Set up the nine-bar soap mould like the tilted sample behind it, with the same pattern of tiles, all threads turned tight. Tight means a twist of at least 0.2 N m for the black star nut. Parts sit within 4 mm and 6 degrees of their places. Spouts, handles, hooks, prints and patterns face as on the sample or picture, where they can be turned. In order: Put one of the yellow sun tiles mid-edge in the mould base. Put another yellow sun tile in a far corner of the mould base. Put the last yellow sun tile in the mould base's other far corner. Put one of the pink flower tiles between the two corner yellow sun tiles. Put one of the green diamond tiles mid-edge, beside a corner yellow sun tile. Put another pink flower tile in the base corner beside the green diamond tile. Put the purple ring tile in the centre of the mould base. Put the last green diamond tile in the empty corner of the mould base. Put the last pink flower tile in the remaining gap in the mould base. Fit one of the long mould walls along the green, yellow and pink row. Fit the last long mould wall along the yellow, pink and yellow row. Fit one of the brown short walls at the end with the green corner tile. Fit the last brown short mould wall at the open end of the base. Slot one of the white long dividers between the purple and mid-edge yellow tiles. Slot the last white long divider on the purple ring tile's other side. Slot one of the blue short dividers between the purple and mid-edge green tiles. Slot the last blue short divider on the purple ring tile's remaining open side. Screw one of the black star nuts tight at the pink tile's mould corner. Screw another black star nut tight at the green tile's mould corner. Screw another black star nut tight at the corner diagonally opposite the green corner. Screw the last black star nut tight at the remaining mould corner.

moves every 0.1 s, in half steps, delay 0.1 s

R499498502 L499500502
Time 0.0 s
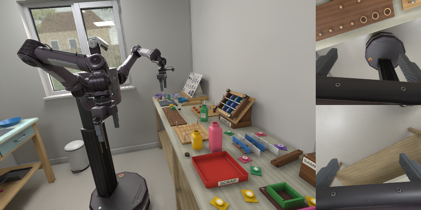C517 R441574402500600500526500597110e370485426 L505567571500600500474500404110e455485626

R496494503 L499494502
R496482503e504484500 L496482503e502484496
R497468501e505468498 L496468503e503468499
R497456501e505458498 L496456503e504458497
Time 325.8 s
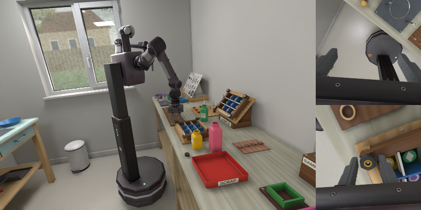C517 R523623527500600500600500495037e498487500 L472540720500600500562500422110e398458711

hold
hold
hold
hold
hold
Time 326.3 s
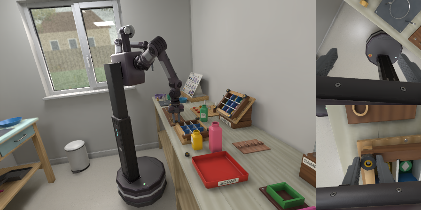C517 R523623527499600500599501513028e499486501 L472539720500600500562500422110e398458711

hold
R498498499501546498500
R498498499501594498500e486508493
R498498499500612500500
R498498499498612499500e483512489
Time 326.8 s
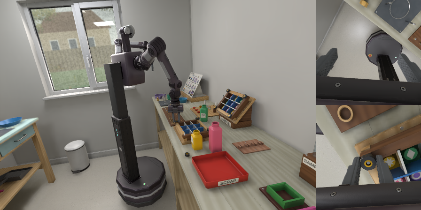C517 R523623527499600500595501469028e498487500 L472540720500600500562500422110e398458711

R498498499498612499500
R498498499498612499500
R498498499498614499500e482514491
R498498499498614499500
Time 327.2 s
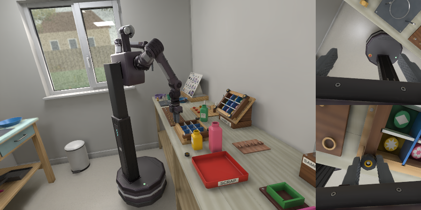C517 R523623527500600501539501408028e495489498 L472539720500600500562500422110e398458711

R498498499498612499500e484514492
R498498499498612499500
R498498499497612501500e484516492
R498498499497612501500
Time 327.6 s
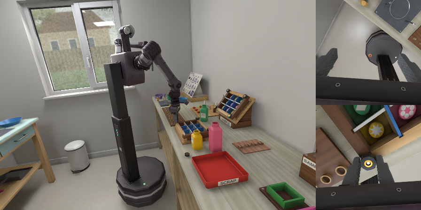C517 R523623527501600501456501410028e490492496 L472539720500600500562500422110e398458711

R498498499497612501500e486520493
R498498499499612502500
R498498499499612502500e483522494
R498498499499612502500
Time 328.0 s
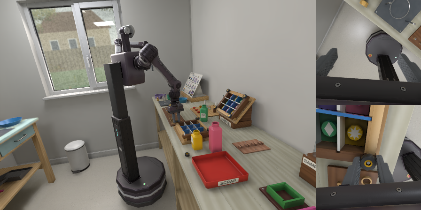C517 R523623527501600500404501474028e486496495 L472539720500600500562500422110e398458711

R498498499499614502500e485524495
R498498499499614502500
R498498499499612502500e487524496
R498498499501612503500
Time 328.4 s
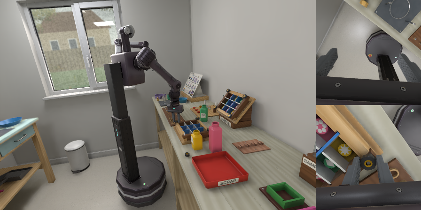C517 R523623527501600499417501556028e481500493 L472539720500600500562500422110e398458711

R498498499501612503500e479528496
R497500501502612501500
R497500501502612501500e483526498
R497500501502612501500e480530499
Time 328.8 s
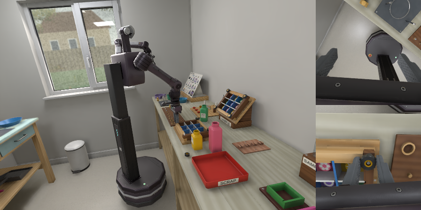C517 R523623527500600499487501599028e477506493 L472539720500600500562500422110e398459710

R497500501502612501500
R497500501502606501510e479528498
R497500501503566499509
R497500501503524499500
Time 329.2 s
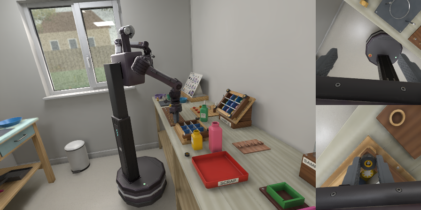C517 R523623527499600499561501579028e472512492 L472539720500600500562500422110e398459710

hold
hold
hold
R498498499
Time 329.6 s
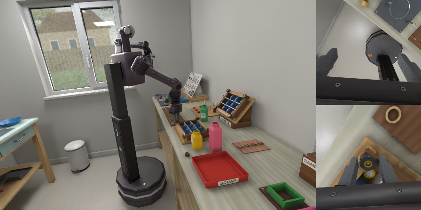C517 R523623527500600500564500576037e471513493 L472539720500600500562500422110e398458711

hold
hold
R497498501500452500500
R497498501500404500500e523476498
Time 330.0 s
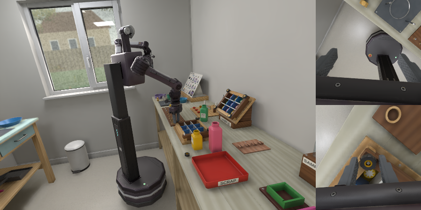C517 R523623527500600500561500579037e471513493 L472539720500600500562500422110e398458711

R498498499500388500500
R498498499500388500500e524474501
R497498501500388500500
R497498501501388498500e523476503
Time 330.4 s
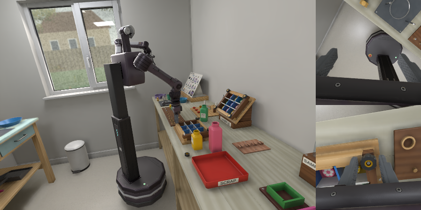C517 R523623527499600500482500598037e476507493 L472539720500600500562500422110e398458711

R498498499501388498500
R498500499500388500500e521480504
R497500501500386500500
R499498502500386500500
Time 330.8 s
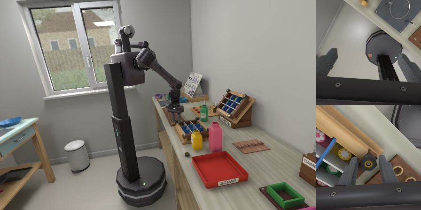C517 R523623527500600500414500551037e481501493 L472540720500600500562500422110e398458711

R497498501500388500500e522480504
R498498499501388498500
R498498499501388498500e517482506
R496500500500388500500
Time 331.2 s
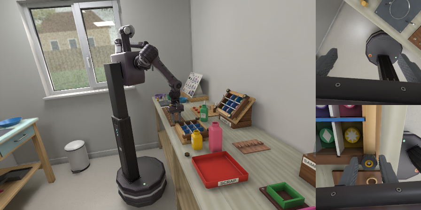C517 R523623527500600500405500468037e486496494 L472539720500600500562500422110e398458711

R497498501500388500500e519486507
R498498499500388500500
R498498499500388500500e519488507
R497498501500388500500
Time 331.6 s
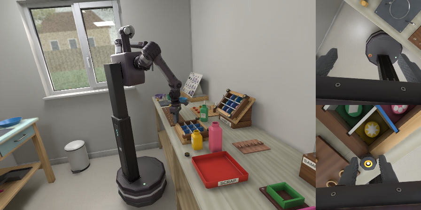C517 R523623527500600500461500408037e490493496 L472539720500600500562500422110e398459710

R498498499500388500500e517488506
R497498501500386500500
R497500501501386498500
R497500501502388501500e516490508
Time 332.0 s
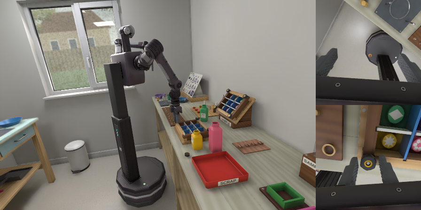C517 R523623527500600500545500410037e494490498 L472539720500600500562500422110e398458711

R498498499500388500500
R496498498500388500500
R496498500500388500500e514492507
R497498501500396500480
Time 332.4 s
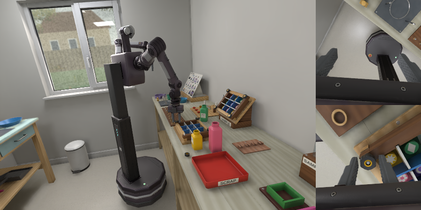C517 R523623527500600500597500474037e498487500 L472539720500600500562500422110e398459710

R497498501500434500500
hold
hold
R498500499500500500500
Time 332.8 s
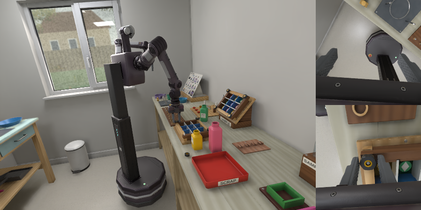C517 R523623527499600500599501514029e500486501 L472539720500600500562500422110e398459710

hold
hold
hold
R498500499500548500500
R498500499500598500500e485510490
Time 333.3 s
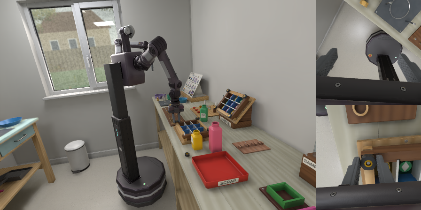C517 R523623527499600500599501514028e500486501 L472539720500600500562500422110e398459711

R498500499501614498500
R498500499501614498500e483512489
R498500499500614500500
R498500499500616500500e482514491
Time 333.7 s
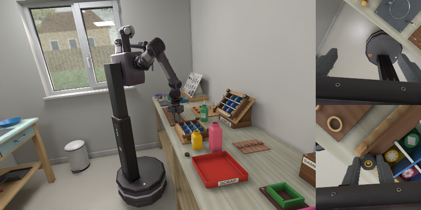C517 R523623527499600500580501439028e496488499 L472539720500600500562500422110e398458711

R498500499498616499500
R498500499498616499500e482514491
R498500499498616499500
R498500499498616499500e484518492
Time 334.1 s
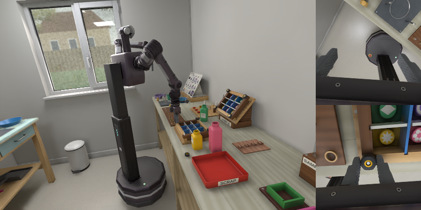C517 R523623527500600501505501400028e492491497 L472539720500600500562500422110e398459710

R498500499498616499500
R498500499498614499500e484518492
R498500499498614499500
R498500499497616501500e484522492
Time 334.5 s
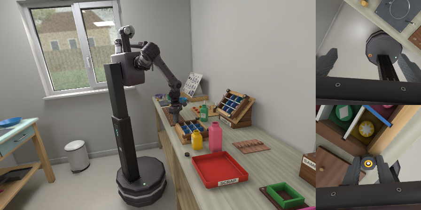C517 R523623527501600501427501432028e488494495 L472539720500600500562500422110e398458710

R498500499499616502500
R498500499499616502500e483524494
R498500499499616502500
R497500501499616502500e485522495
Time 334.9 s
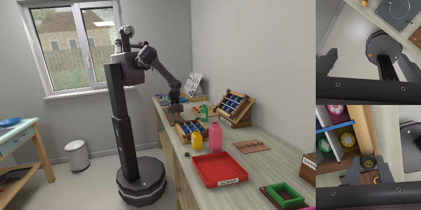C517 R523623527501600500401501513028e483499494 L472540720500600500562500422110e398459711

R497500501499614502500
R497500501499614502500e482526496
R497500501500616500500
R498500499500616500500e479528498
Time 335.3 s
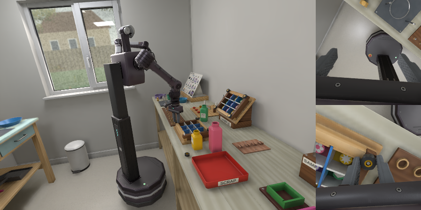C517 R523623527500600499446501584028e479504493 L472539720500600500562500422110e398458711

R498500499500616500500
R497500501500608500500e480530499
R497500501500568500500
hold
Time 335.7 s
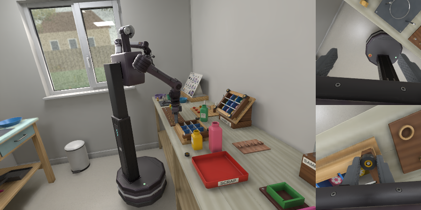C517 R523623527500600499527501596028e474509492 L472539720500600500562500422110e398458711

hold
hold
R498500499500500500510
R498500499500500500509
hold
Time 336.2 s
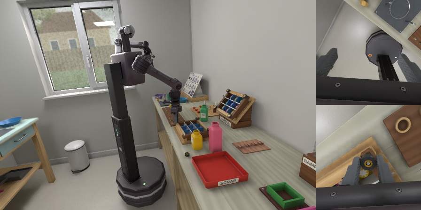C517 R523623527500600499537501593028e473510492 L472539720500600500562500422110e398458711

hold
hold
hold
R497498501500476500500
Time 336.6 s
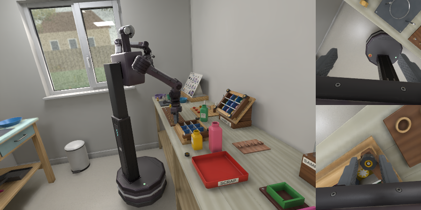C517 R523623527500600499537501593037e473510492 L472539720500600500562500422110e398458711

R497498501500432500500
R497498501500400500500e520478501
R498498499502392501500
R497498501502392501500
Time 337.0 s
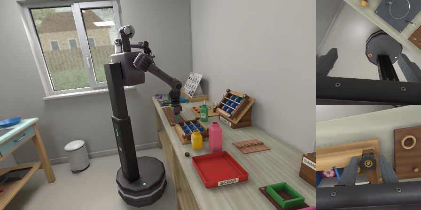C517 R523623527500600499484501599037e476507493 L472540720500600500562500422110e398458711

R498498499501390498500e519476503
R497500501501390498500
R497500501500392500500e521482504
R497498501500392500500
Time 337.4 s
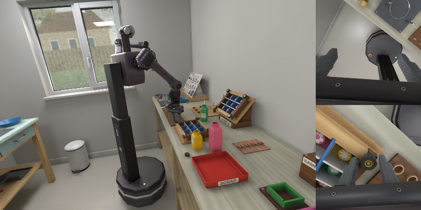C517 R523623527500600500416500555037e481501493 L472539720500600500562500422110e398458711

R498498499500390500500
R498498499500414500480e518486504
R497498501500460500500
hold
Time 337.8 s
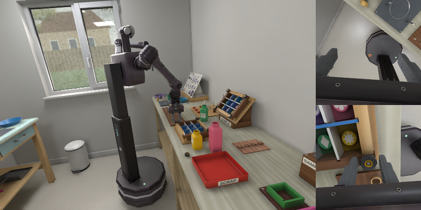C517 R523623527500600500401500489037e485497494 L472539720500600500562500422110e398458710

hold
R498498499501500498500
hold
hold
hold
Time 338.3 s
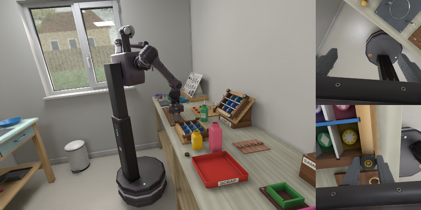C517 R523623527500600500401500488028e485497494 L472539720500600500562500422110e398458711

R498500499499526497500
R498500499499554497500
R498500499498560499500e487516496
R498500499498558499500
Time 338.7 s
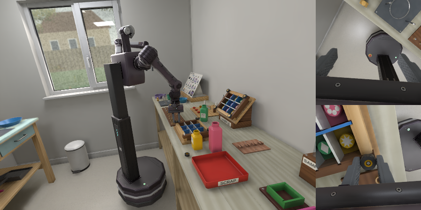C517 R523623527500600500401500513028e485498494 L472539720500600500562500422110e398458711

R498500499498556499500
R498500499498556499500
R498500499498556499500
R498498499500500500500
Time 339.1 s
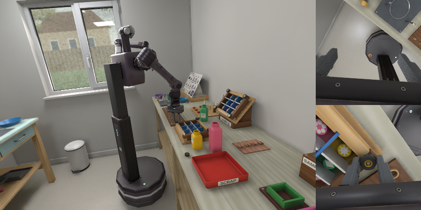C517 R523623527500600499414500551029e482501494 L472539720500600500562500422110e398459710

hold
hold
hold
hold
R498498499500502500500
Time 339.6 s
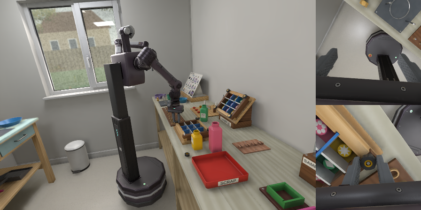C517 R523623527500600499412500547028e483500494 L472539720500600500562500422110e398459710

R498498499500520500500e492512498
R497498501500538500500
R497498501500528500500
R498498499500512500500
